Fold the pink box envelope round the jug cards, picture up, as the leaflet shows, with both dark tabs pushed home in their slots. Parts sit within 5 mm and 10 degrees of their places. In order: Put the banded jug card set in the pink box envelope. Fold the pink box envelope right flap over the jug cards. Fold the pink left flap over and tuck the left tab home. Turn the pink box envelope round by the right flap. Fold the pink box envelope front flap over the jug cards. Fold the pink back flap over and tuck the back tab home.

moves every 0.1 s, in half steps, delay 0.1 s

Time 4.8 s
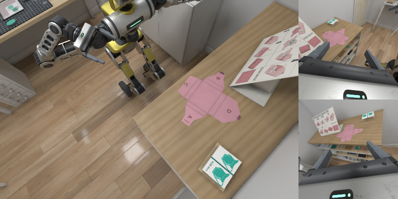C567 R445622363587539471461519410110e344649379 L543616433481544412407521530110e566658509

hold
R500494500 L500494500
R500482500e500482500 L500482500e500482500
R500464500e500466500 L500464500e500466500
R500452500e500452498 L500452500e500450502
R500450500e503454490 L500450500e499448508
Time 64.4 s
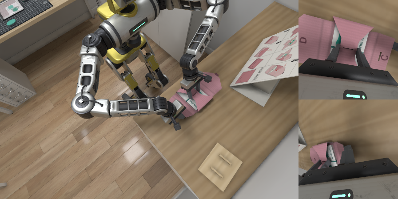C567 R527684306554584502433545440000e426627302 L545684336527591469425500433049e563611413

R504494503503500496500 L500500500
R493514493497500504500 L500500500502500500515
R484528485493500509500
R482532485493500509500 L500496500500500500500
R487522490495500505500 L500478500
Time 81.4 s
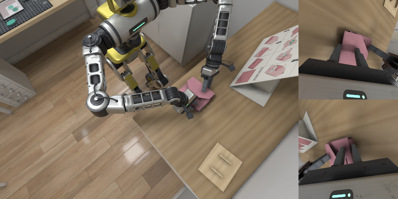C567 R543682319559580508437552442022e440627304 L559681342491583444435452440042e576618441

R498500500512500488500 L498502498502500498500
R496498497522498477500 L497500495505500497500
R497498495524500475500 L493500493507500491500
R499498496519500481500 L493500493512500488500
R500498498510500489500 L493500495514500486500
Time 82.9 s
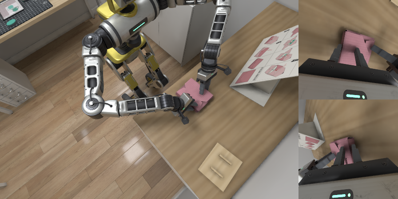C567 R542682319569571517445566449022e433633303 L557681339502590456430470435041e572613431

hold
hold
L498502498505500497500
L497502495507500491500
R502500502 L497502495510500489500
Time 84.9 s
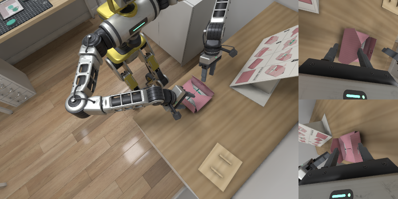C567 R530661318569571516445566449060e422625302 L557661351506590458430474434060e572603442

R467486501 L501484533
L500496510
hold
R500500498
L498500500502496502500
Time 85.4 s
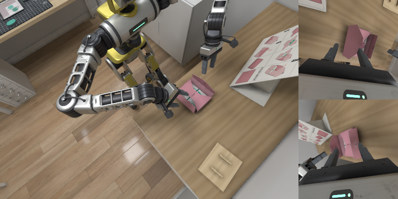C567 R524658319569571517445566449060e414624303 L558657357506591458430474434060e573602450

R500500500 L495498493506476513500
L492496485509456524495
L489496480512446530500
L489496480513444532497e488484458
L489496480512442530500
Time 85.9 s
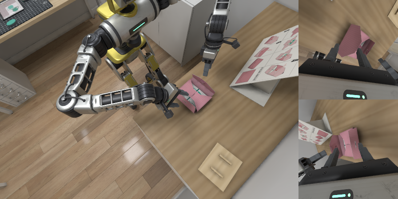C567 R524658319569571517445566449060e414624303 L556657354501594466459469414052e572601444

L489496478512442530496
L489498480512444530500
L489500480512444530496
L489500480512444530500
L489500478512444530500
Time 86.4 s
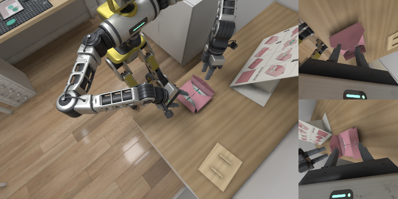C567 R524658319569571517445566449060e414624303 L553656349490596475516477404044e569599435

L489502480512444530500
L487504480512444530500
L487504480510452526500
L489506482509462522496
L494512489504478513500
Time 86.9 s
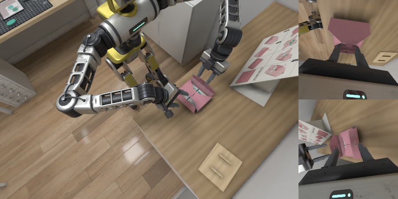C567 R524658319569571517445566449060e414624303 L549657343477595477563497422044e567600428

L499520496501492504495
L500518500
L500512500500500500495
L500506500
L500502500500500500495
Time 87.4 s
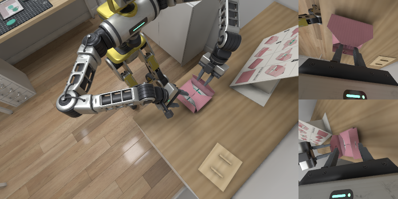C567 R524658319569571517445566449060e414624303 L549660342475594477568500427033e567602427

hold
L500500500500502500495
hold
L500500500500500500495
hold
L500500500500500498500
L502500500507500491500
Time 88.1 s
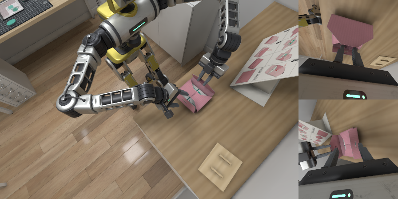C567 R524658319569571517445566449060e414624303 L549660342474594477568500426025e568602427

L502502500517500482500
L500504500524500475500
L500506500527500472500
L500504500525500471500
L502504502522500475500
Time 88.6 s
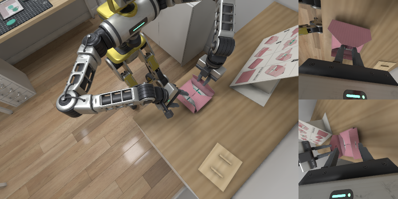C567 R524658319569571517445566449060e414624303 L549661343491599492568500426025e561598418

L502502502515500484500
hold
hold
hold
R501504496498500502500 L498500500500500502514
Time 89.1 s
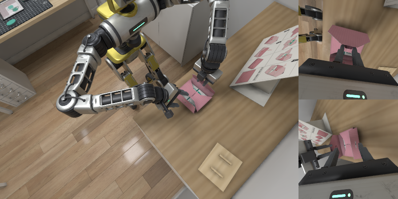C567 R524658319569571517445566449060e414624303 L549662343503600503568500426025e556596412

R503510490495500505496 L498498498500500500516
R506514487493500509500 L500488498
R506518485490500511495 L500476500498504500500
R509520483490500513500 L508468503497524495500
R509520483488502512494e524488500 L517470509498546490500
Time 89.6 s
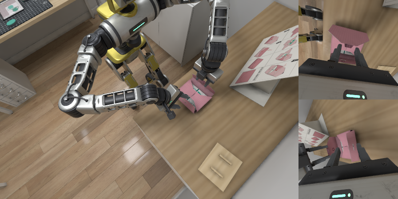C567 R525660316565575513441560445051e417623302 L549659343503600502567500426041e555595412

R508520485488502510500e524486500 L526478512496556487500e506482525
R508522485488500510495 L530486515496558487500
R508522485490500513500 L536494518496558487500
R510522487490500513495 L536502518496558487503
R510522489488500510500 L536508518496558487500
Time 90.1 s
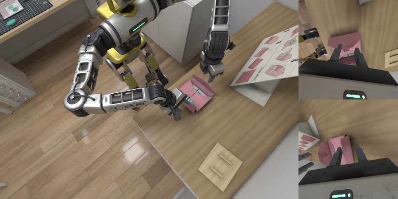C567 R527666312556583505435547441040e424621302 L556654346513599495525492403041e558592420

R509524491488500510500 L534512515496560487500
R509524491490502511500 L532520513496560487500
R511524494490502511500 L530526513496558487500
R510526500488500512500 L525530512496558487500
R511524506488500512497 L519532507496558487500
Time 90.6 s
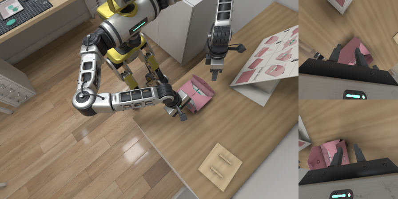C567 R530672310547588497430535437035e432620303 L565658350518597482470488405044e566595430

R518514513493500507500 L512536504496558487500
R523506520495500503500 L506540499496554487500
R523502522 L501540496498538490500
R523504522 L495538493497522495500e504512499
R519510519502500500500 L484532485493508505500
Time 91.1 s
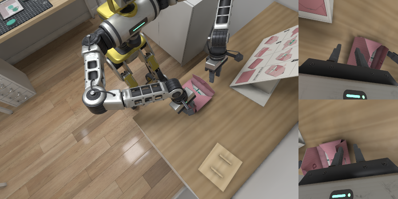C567 R534676313542591491429526435032e441619305 L568668350517594470429491430044e571602436

R516514517504500499500 L479528481490502511500
R512518512507500493500 L477526480486500514500
R509520507510500489500 L479526481483500518500
R509518507515500484500 L482526483483500520500
R513514508517500480500 L486526486481500521504
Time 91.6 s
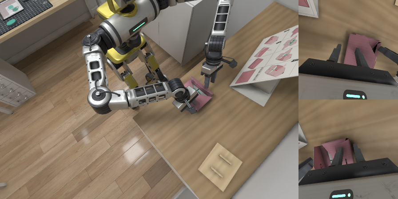C567 R539679317545589495430532436032e444622305 L562676346507591460427477435044e572607436

R509510507515500484500 L486524486478498525500
R507508505512500490497 L484520485476498527500
R504506503510500489500 L484512485483500518500
R502504498507500491494 L486504488495502505495
R502502500498500502500
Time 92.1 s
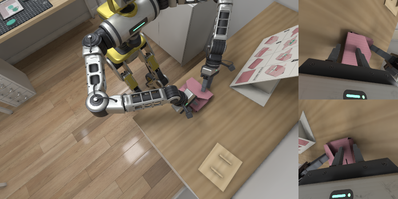C567 R541682319557582505435549442029e439628304 L559681342490583445435452441048e576617441

R504502501490500511500e523480506 L498500498e499496496
R504502503491500509500 Le498494498
hold
R500502500500500502500
hold
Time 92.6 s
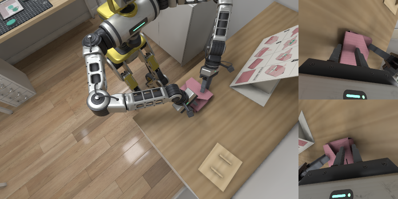C567 R541682319555584502434545440024e441626304 L557681341489583445435453441043e575616440

hold
hold
R498500500519498483500 L498500498500498498500
R496498497534496465500 L496500497503496496500
R493498493532498464500 L495498495509498491500
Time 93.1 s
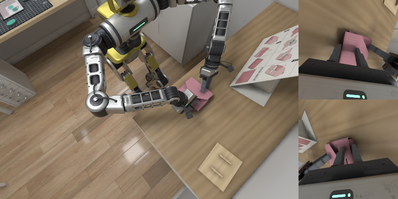C567 R541682319561579510438555444024e439628304 L557681341491583445435453440043e575616440

R497498495520500477500 L495500495514500488500
R500498498510500489500 L495500493512500486500
L493502493512500488497
R502500500498500502500 L493500493509500491497
R502500502495500505500 L493500493505500495500
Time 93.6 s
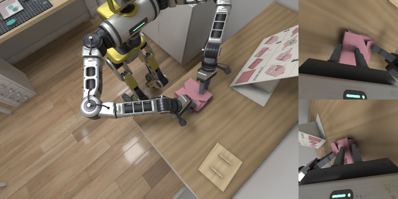C567 R540682318571567520448570451023e430636303 L556681340500589454431467436041e572612433

R502500502495500505500 L493500495
R502500502495500505500 L495500495500500498500
hold
hold
hold
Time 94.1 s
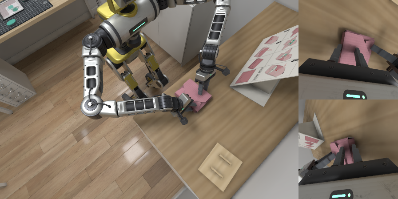C567 R540682318568571517445565448024e432634303 L555681339502590456430470435041e571610430

L498500498503500496500
L498502498507498493500
L498502498510498489500
L500502498510500489500
L500504500510500489500
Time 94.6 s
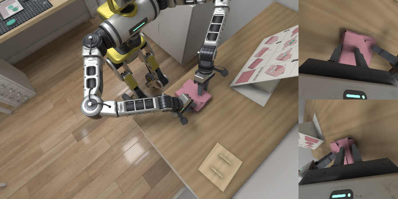C567 R540682318568571517445565448024e432634303 L555681339508591460429477433041e570609427

L500504500509500491500
L500506500509500491500
L500508500507500493500
L500508500505500497500
hold
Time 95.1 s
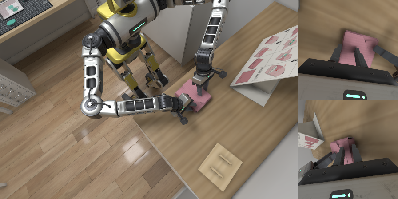C567 R540682318568571517445565448024e432634303 L555681338515593466428487432040e567607422

hold
L500506500493500509500
L502504500483500518500
L502502502479500521500
L502498502481500521500
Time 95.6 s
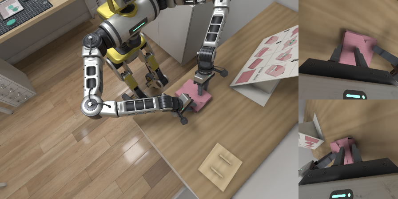C567 R541682318568571517445565448024e432634303 L555681339508591460429476433040e569608425

L500496502488500514500
L500498500
hold
hold
R496496497 L504496503
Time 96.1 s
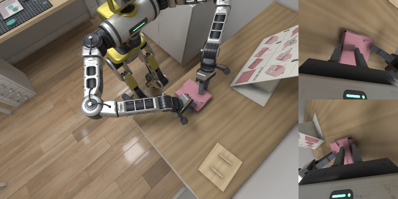C567 R541682318568571517445566448024e432634303 L555681339500589453432466435040e572612432

R493486495 L505486507
R487458492 L506458513
R479432493500500500515 L507432521500500500511
R466422495 L507422533e499460544
R454428495500500500525 L505426547500500500522
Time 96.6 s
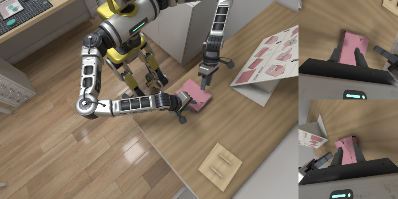C567 R537671317569571517445566448038e428631302 L556670342500588453432466435051e573608436

R442436495 L505436557
R436444496500500500511 L505446563500500500507
R444456498 L504458557
R456472499 L504470543
R476486498e475488504 L503486523
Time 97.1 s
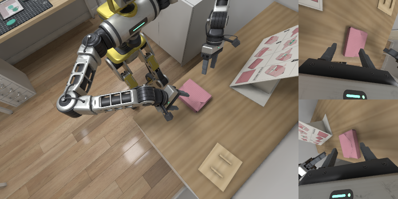C567 R522656316569571517445566448070e414625303 L558655357500588453432466435070e573602452

L501498508
hold
hold
hold
hold
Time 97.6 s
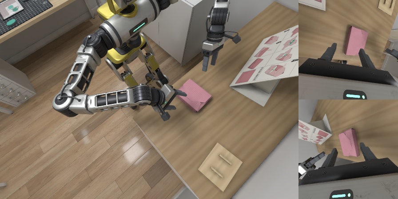C567 R520655316569571517445566448070e411623303 L558655359500588453432466435070e573603455

hold
hold
hold
hold
hold
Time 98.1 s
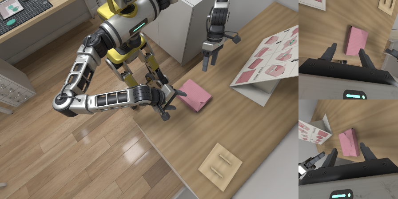C567 R520655316569571517445566448070e411623303 L558655359500588453432466435070e573603455

done
